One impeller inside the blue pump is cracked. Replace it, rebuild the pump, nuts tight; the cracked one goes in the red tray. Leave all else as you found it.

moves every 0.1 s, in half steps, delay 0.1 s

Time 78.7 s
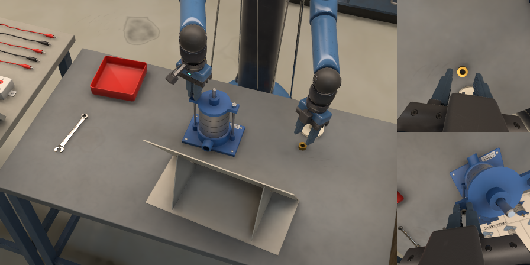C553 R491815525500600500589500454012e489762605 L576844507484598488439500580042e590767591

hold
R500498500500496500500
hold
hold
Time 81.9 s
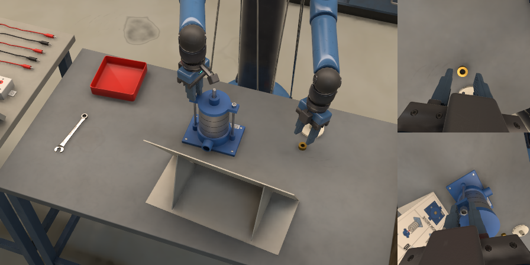C553 R491815525501600500564500577021e489762605 L576844507484598488439500580042e590767591

hold
hold
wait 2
R500500502500452500500
R500500502500404500500
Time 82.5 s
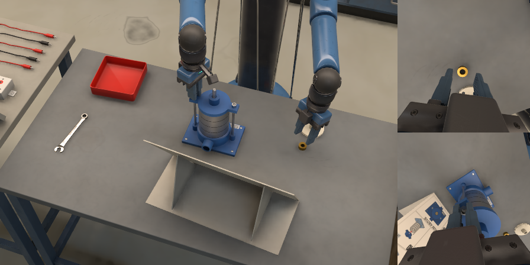C553 R491815525500600500565500576012e489762605 L576844507484598488439500580042e590767591

R500498502500388500500
R500498502500386500500
R500498502500386500500
R500498502500388500500
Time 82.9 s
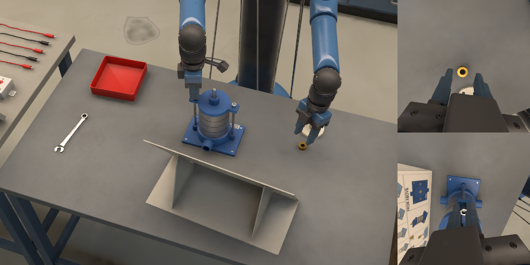C553 R491815525501600500480500598012e489762605 L576845507484598488439500580042e590767591

R500498502500388500500
R500500502500386500500
R500500502500386500500
R500498502500386500500
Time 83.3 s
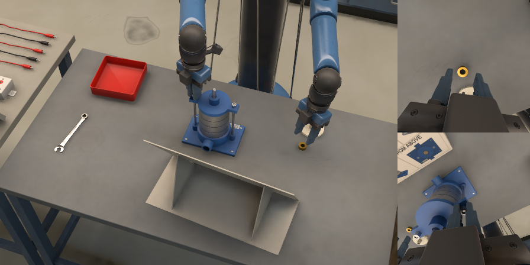C553 R491815525500600500412500548012e489762604 L576845507484598488439500580042e590767591

R500498502500386500500
R500498502500386500500
R500498502500386500500
R500498502500386500500
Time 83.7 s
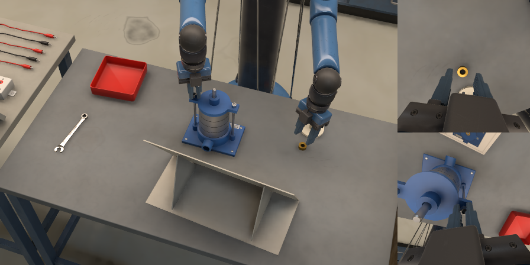C553 R491815525500600500404500473012e489762605 L576845507484598488439500580042e590767591

R500498502500388500500
R500498502500388500500
R500498502500386500500
R500498502500386500500
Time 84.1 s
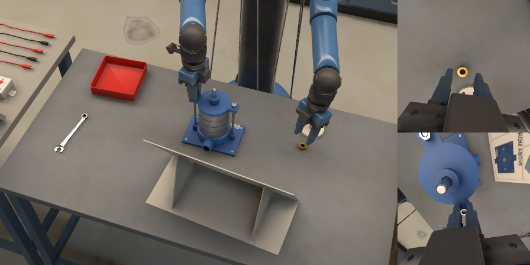C553 R491815525500600500468500405012e489762605 L576845507484598488439500580042e590767591

R500498502500386500500
R500498502500386500500
R500498502500386500500
R500498502500388500500
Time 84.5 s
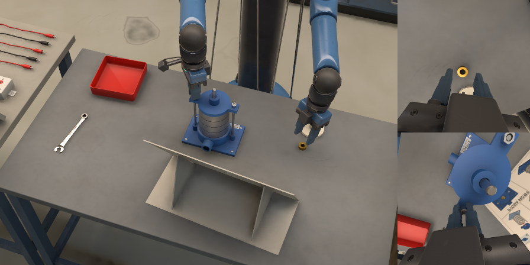C553 R491814525500600500553500415012e489762605 L576845507484598488439500580042e590767591

R500498502500388500500
R500500502500394500510
R500500502500434500509
R500500502500478500500
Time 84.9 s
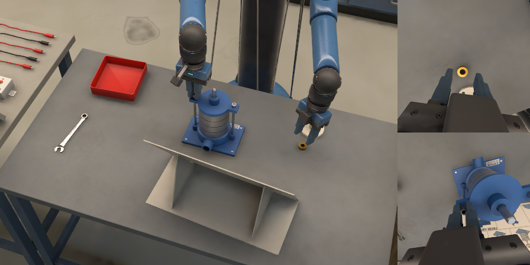C553 R491814525500600500596500472012e489762605 L576845507484598488439500580042e590767591

hold
hold
R500498500
R500498498500508500500
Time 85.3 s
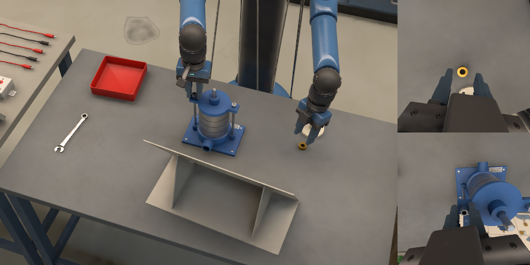C553 R491815525500600500598500482021e489762605 L576845507484598488439500580042e590767591

R500500498500548500500
R500500500500592500500
R500500502500610500500
R500500500500614500500
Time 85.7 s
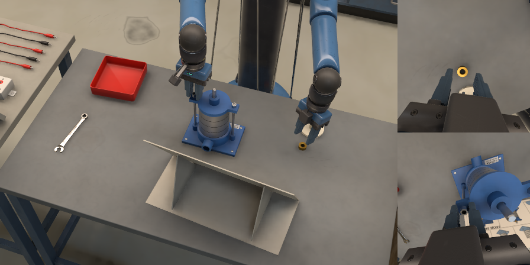C553 R491815525500600500579500439021e489762605 L576845507484598488439500580042e590767591

R500498500500614500500
R500498500500612500500
R500500500500614500500
R500500500500614500500
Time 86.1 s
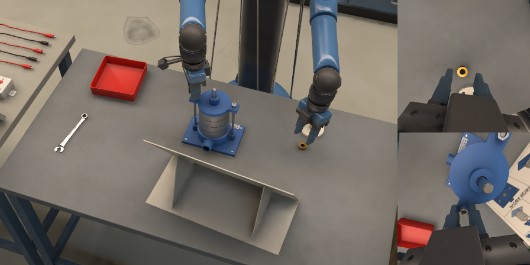C553 R491814525500600500516500401021e489762605 L576844507484598488439500580042e590767591

R500500500500614500500
R500500502500612500500
R500498502500614500500
R500498500502614500500
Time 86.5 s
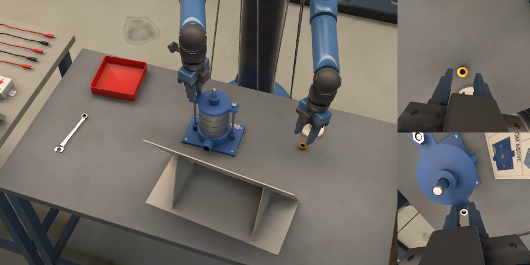C553 R491815525500600500426500432021e489762605 L576845507484598488439500580042e590767591

R500500500500614500500
R500500500500612500500
R502500500500612500500
R500500500500614500500
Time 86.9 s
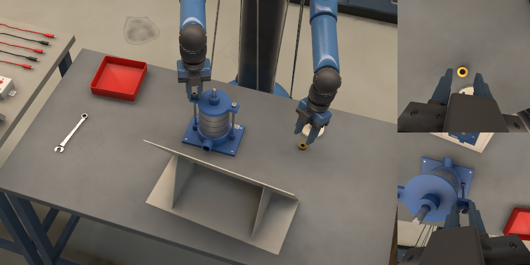C553 R491814525500600500401500513021e489762604 L576844507484598488439500580042e590767591

R500500500500614500500
R500498500500614500500
R500498500500612500500
R500500500500612500500
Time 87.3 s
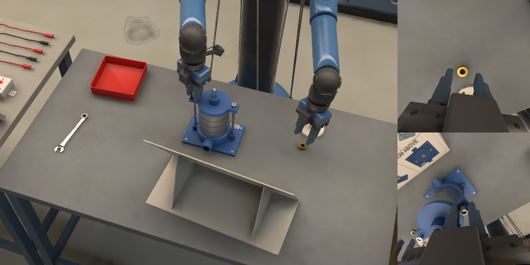C553 R491814525500600501438500578021e489761604 L576844507484598488439500580042e590767591

R500500500500614500500
R500500500498614500500
R500498502498614500500
R500498502500606500479
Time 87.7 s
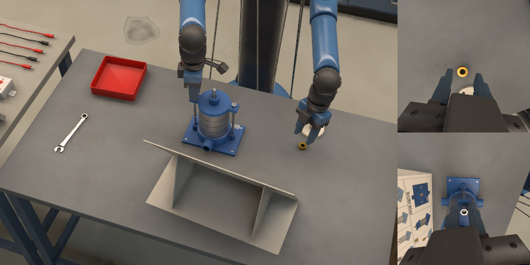C553 R491815525500600500530500595021e489762605 L576845507484598488439500580042e590767591

R500500500500564500500
R500500500500522500500
hold
hold
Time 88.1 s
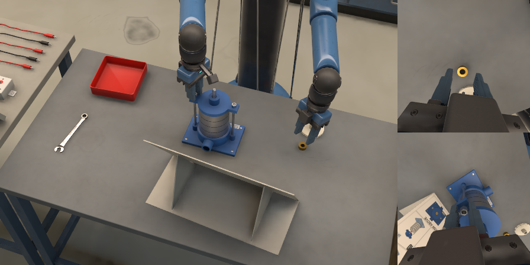C553 R491814525500600500565500576013e489762605 L576844507484598488439500580042e590767591

hold
hold
hold
R500500500500452500500
R500498500500406500500
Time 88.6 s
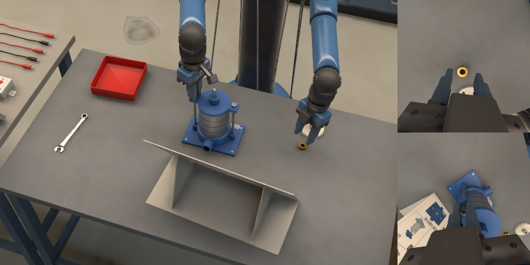C553 R491814525500600500561500579012e489762605 L576844507484598488439500580042e590767591

R500498500500394500500
R502498502500392500500
R502498502500392500500
R502498502500390500500
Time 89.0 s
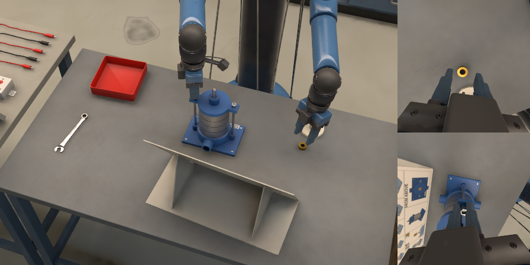C553 R491814525500600500474500596012e489762605 L576845507484598488439500580042e590767591

R500498502500390500500
R500498502500392500500
R500498502500392500500
R500498502500390500500
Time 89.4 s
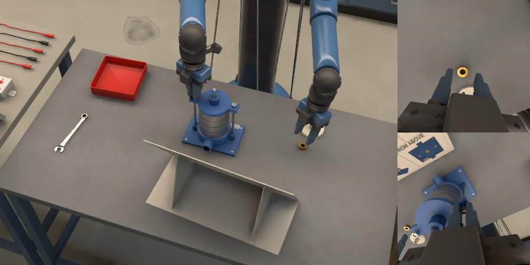C553 R491814525500600500410500545012e489762605 L576845507484598488439500580042e590767591

R500498502502392500500
R500498502502392500500
R500498502500390500500
R500498502500392500500
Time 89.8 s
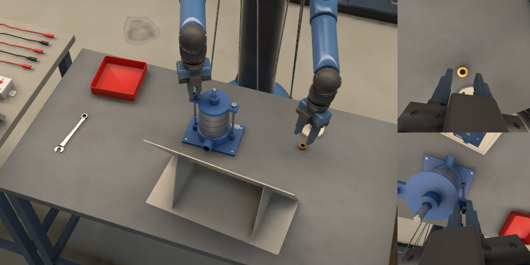C553 R491814525500600500404500473012e489762604 L576845507484598488439500580042e590767591

R500498502500392500500
R500498502500392500500
R500498502500390500500
R500498502500390500500
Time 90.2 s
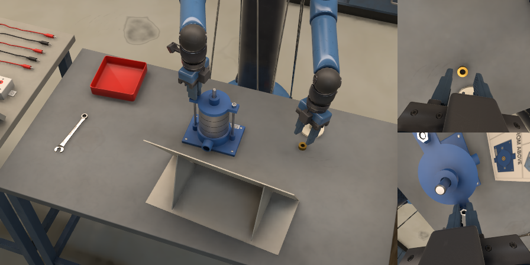C553 R491814525500600500455500411012e489762605 L576845507484598488439500580042e590767591

R500498502500392500500
R500498502500392500500
R500496502500390500500
R500494500500398500500
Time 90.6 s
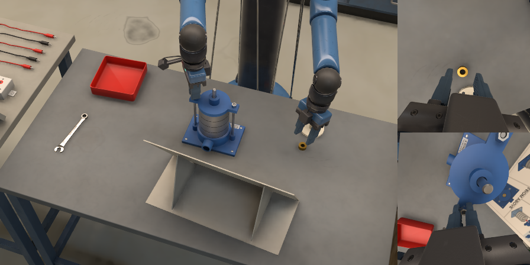C553 R491814525500600500536500407012e489762605 L576845507484598488439500580042e590767591

R500496500500438500500
R500498500500480500500
hold
hold
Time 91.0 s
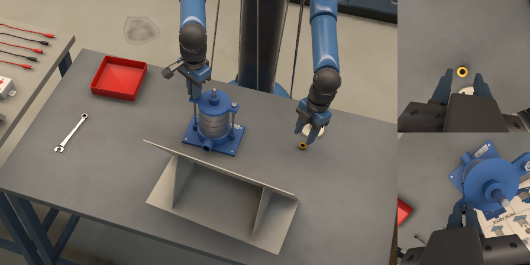C553 R491814525500600500569500427012e489762605 L576844507484598488439500580042e590767591

R498484504500502500500 L496484502500512500480
R496470510500506500500 L488464504500526498500
R492478534500512500500 L470448506502544496500
R486498560500518500500 L452440508502564496500
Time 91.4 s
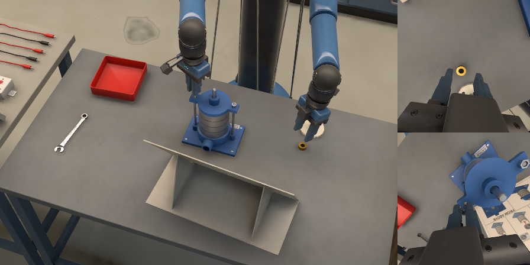C553 R490810526500600500566500425012e489762605 L574839508483598491451500587042e590767592

R481524574500528500500 L446444510502574496500
R479546578500534500500 L446452510502576494500
R481554572500536500500 L448458508502576494500
R485558564500538500500 L450462508500576494500
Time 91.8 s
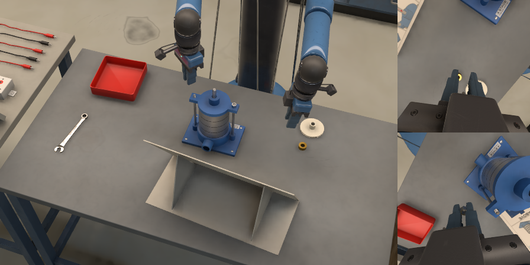C553 R486818545500600499545500411012e488767624 L561826510486599502513500599022e587766587

R486562556502538500500 L452466508498576494500
R488564552502536500500 L452468506498576494500
R488568550500536502500 L452470506498576496500
R488574546498536502500 L452470506496574496500
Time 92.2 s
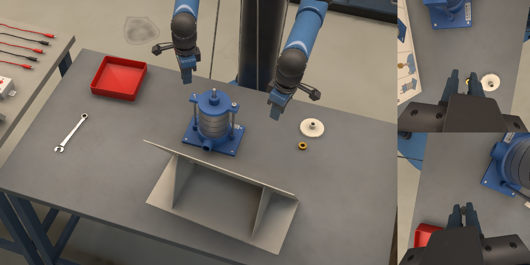C553 R483832556500600500518500402012e488767636 L550819511493600506566500575022e583765582

R488586540500536500500 L450470506496574496500
R490592534500532500500 L446470506496576498500
R494580522500524500500 L442472506494576498500
R498562510498516500500 L438472504494576498500
